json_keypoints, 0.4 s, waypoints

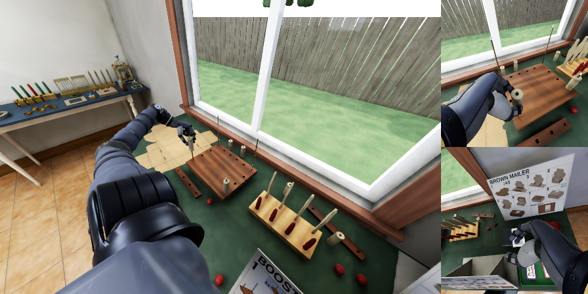R 375 -398 349, -20 73 -65, 85 -20 -49, 28, tips 15 25 124, 23 68 125, 7 68 126, -10 41 66, -21 39 60. L 357 639 196, -3 -55 -83, -100 7 -1, 12, tips 15 -27 124, 16 -63 125, 6 -45 63, -10 -43 56, -22 -42 51. Base. Head 52 41. Camera 102 66 688, 47 59 -66, 78 -62 0
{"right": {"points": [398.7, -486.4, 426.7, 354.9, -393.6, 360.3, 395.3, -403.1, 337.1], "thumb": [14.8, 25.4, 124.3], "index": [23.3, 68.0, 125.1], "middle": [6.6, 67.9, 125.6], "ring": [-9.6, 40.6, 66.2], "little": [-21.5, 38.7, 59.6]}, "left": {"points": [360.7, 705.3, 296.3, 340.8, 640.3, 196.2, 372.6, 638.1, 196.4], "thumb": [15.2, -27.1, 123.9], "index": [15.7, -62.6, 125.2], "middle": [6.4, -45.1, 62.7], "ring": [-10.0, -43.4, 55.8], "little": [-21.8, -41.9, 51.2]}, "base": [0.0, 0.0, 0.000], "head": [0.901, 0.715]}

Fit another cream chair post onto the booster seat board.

{"right": {"points": [399.1, -486.0, 427.0, 355.1, -393.6, 360.0, 395.5, -402.8, 337.5], "thumb": [14.9, 25.4, 124.2], "middle": [6.6, 68.0, 125.5], "ring": [-9.7, 40.6, 66.3], "little": [-21.1, 39.1, 59.3]}, "left": {"points": [359.3, 705.6, 237.5, 346.2, 640.5, 137.1, 366.1, 638.9, 137.5], "thumb": [17.1, -46.7, 117.4], "index": [18.7, -43.6, 118.3], "middle": [6.3, -45.2, 62.6], "ring": [-10.2, -43.7, 55.5], "little": [-21.1, -41.1, 51.9]}, "base": [-0.1, 0.0, 0.000], "head": [0.898, 0.715]}
